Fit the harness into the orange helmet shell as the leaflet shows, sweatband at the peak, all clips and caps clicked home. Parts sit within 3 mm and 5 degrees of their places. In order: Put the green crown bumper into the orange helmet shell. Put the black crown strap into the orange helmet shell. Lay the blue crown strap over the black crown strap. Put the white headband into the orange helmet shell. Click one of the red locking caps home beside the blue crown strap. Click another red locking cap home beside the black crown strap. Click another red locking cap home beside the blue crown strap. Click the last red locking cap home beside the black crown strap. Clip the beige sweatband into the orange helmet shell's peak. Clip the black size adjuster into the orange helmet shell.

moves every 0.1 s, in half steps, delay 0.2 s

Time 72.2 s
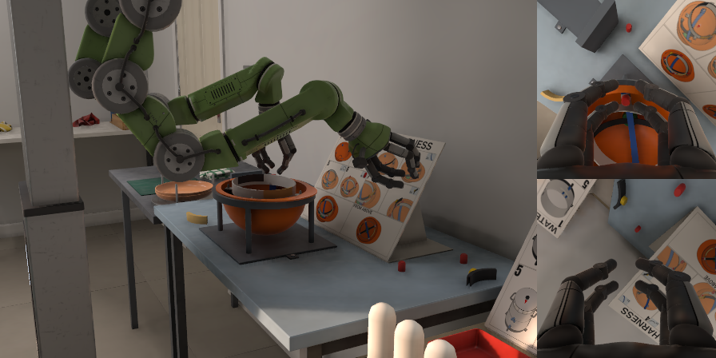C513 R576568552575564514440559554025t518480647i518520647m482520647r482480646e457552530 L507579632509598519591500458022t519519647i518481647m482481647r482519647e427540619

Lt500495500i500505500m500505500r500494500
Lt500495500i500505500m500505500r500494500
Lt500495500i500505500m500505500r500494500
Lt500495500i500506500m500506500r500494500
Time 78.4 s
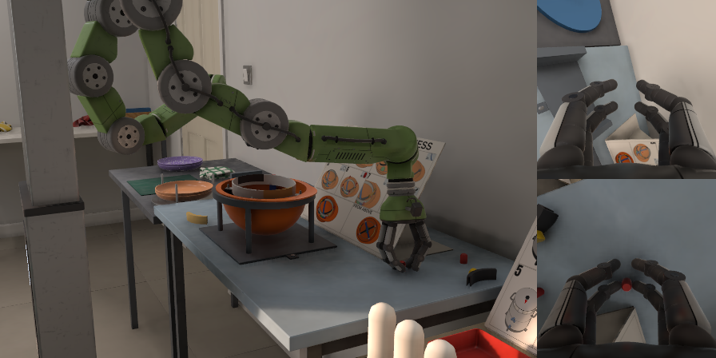C513 R574616541504598479402500482013t519485647i518514647m482515647r482484647e498538539 L500568694559564549573431502026t519521647i518479647m482479646r482521647e406554618

Rt500505500i500494499m500500499r500499499
Rt500505500
Rt500501499i500497498m500495499r500505499
R498494499t500504497i500492496m500490497r500510497
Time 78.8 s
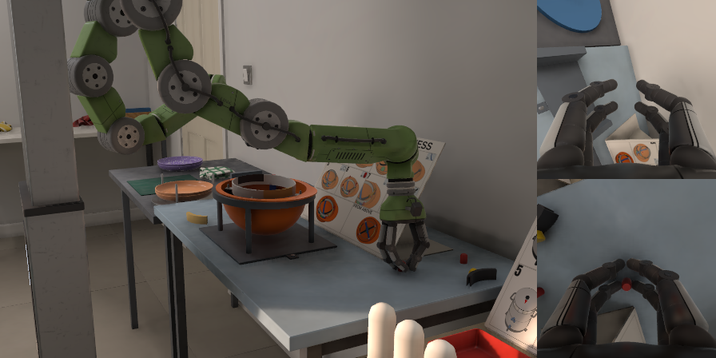C513 R574616541504598479402500482000t519492647i518507647m482515647r482485647e498538539 L500568694559564549573431502026t519521647i518479647m482479646r482521647e406554618

R498486499t500502498i500495497m500493498r500507498
R496470502500498500500i500496498m500494498
R492448505502494501500
R486428512502486501500
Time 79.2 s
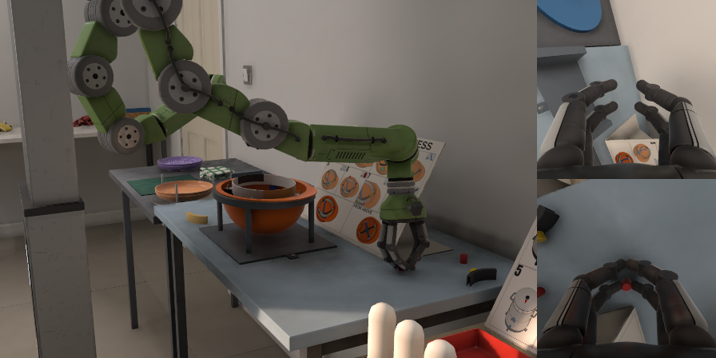C513 R574615541504598479402500483000t519493646i518505646m482513647r482486646e497538538 L500568694559564549573431502026t519521647i518479647m482479646r482521647e406554618

R474414524502476501500
R456414541503464502500
R440420557502456504500
R427430571501452503500
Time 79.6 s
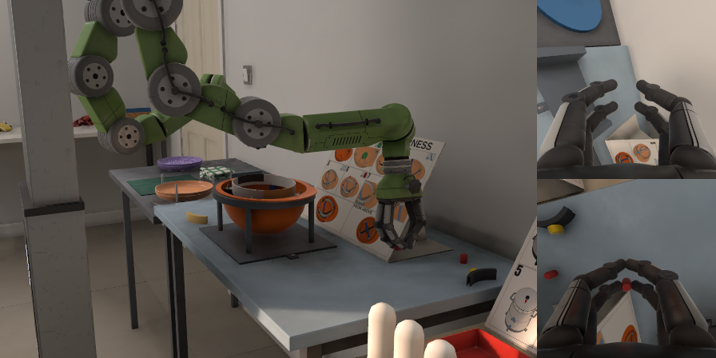C513 R572602543506598481404501473000t519493646i518506646m482514647r482486646e493537538 L500568694559564549573431502026t519521647i518479647m482479646r482521647e406554618

R422436579501452503500
R417440583501452503500
R416440585502450501500
R416444585502450501500
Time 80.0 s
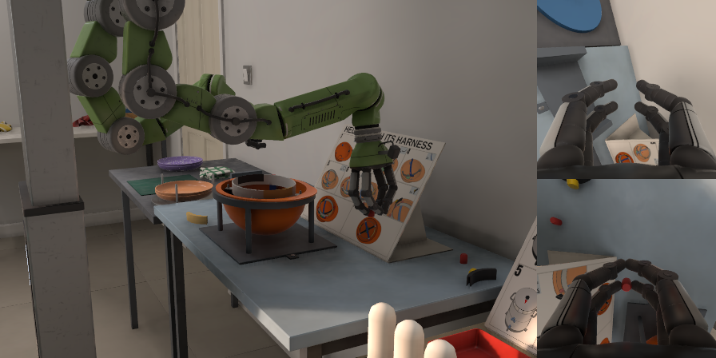C513 R559587557511598485417501444000t519493646i518506646m482514647r482486646e480535540 L500568694559564549573431502026t519521647i518479647m482479646r482521647e406554618

R416448585500450500500
R417458583497452501500e457476505 Le502502501
R418474582498454499500
R425494574500458500500
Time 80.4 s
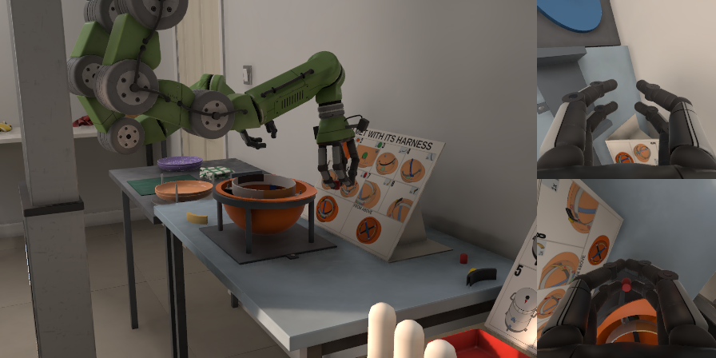C513 R542575574516598490441501419000t519493646i518506646m482514647r482486646e468533541 L500568694559564549573431502026t519521647i518479647m482479646r482521647e406554618

R439512559500466500500t500502499
R457518540500476500500
R476518521500488500500
R490512508t500502499
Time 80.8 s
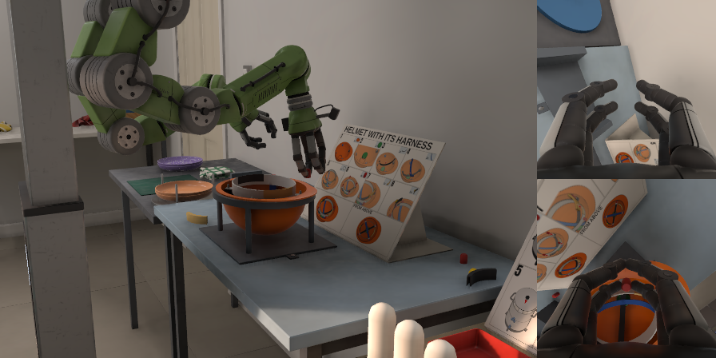C513 R528573589520598494467501406000t519493646i518506646m482514647r482486646e461531542 L500568694559564549573431502026t519521647i518479647m482479646r482521647e406554618

R496506502500498500500
hold
hold
hold
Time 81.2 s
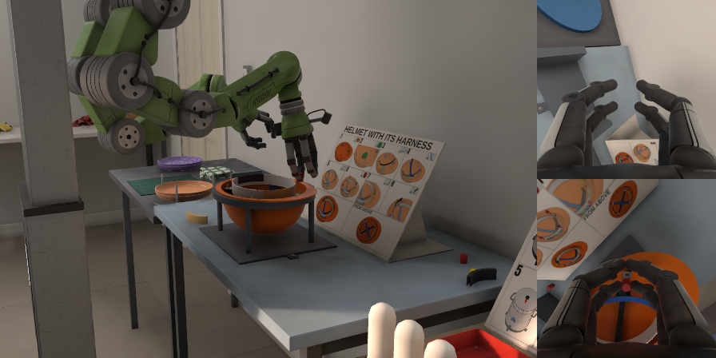C513 R525576593521598494472500404000t519493646i518506646m482514647r482486646e460533542 L500568694559564549573431502026t519521647i518479647m482479646r482521647e406554618

hold
hold
hold
R501500498
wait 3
R499502497
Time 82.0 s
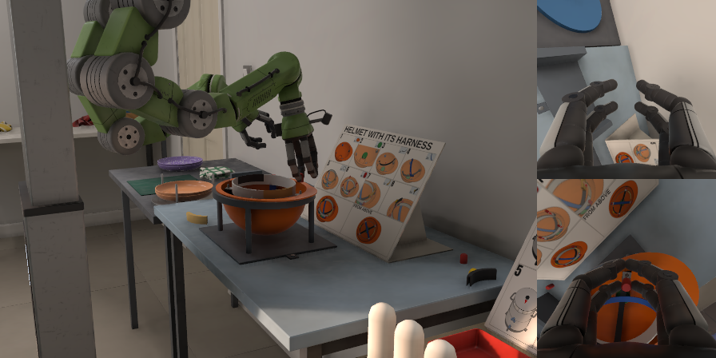C513 R525576592521598494472500404000t519492646i518506646m482514647r482486646e460533542 L500568694559564549573431502026t519521647i518479647m482479646r482521647e406554618

R499508497
R499514497
R499518497
R499518497
R498516499
